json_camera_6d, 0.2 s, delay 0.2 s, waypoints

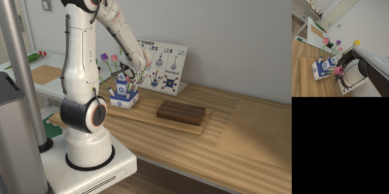R -76 -100 1444, 10 56 82, -39 -74 55, 26, tips 22 42 176, 34 93 179, 8 87 176, -15 61 80, -31 59 72. Base. Camera 850, -2 -87 -49
{"arm": {"position": [-0.076, -0.100, 1.444], "rotation": [-0.916, 0.373, -0.146, -0.388, -0.737, 0.554], "gripper": 0.026, "thumb": [0.022, 0.042, 0.176], "index": [0.034, 0.093, 0.179], "middle": [0.008, 0.087, 0.176], "ring": [-0.015, 0.061, 0.080], "little": [-0.031, 0.059, 0.072]}, "base": [0.000, 0.000, 0.000]}

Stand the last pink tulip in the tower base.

{"arm": {"position": [-0.076, -0.099, 1.445], "rotation": [-0.915, 0.376, -0.146, -0.390, -0.733, 0.557], "gripper": 0.032, "thumb": [0.022, 0.040, 0.177], "index": [0.034, 0.096, 0.179], "middle": [0.008, 0.091, 0.176], "ring": [-0.015, 0.061, 0.079], "little": [-0.030, 0.058, 0.073]}, "base": [0.000, 0.001, 0.000]}
